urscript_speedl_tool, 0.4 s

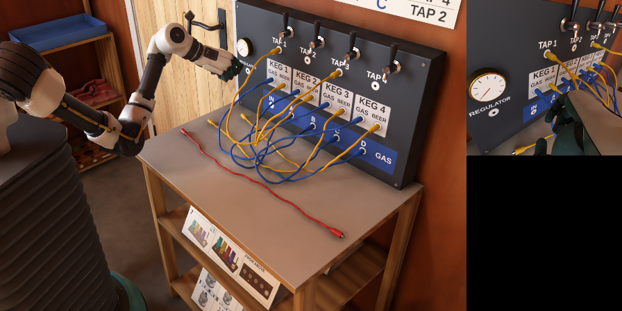R -40 564 1222, 23 85 47, 95 -9 -30, 14, tips 18 26 106, 17 68 108, 6 44 74, -10 40 67, -21 39 60. Base. Camera 754, -2 58 81, 100 4 0

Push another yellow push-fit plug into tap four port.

speedl(in_tool([-0.090, -0.118, 0.144, 0.47, -0.24, -0.67]), a=5)
rq_move(215)
set_thumb([0.000, 0.000, 0.000])
set_index([0.000, 0.000, 0.000])
set_middle([0.000, 0.000, 0.000])
set_ring([0.000, 0.000, 0.000])
set_little([0.000, 0.000, 0.000])
set_base([0.000, 0.000, 0.000])
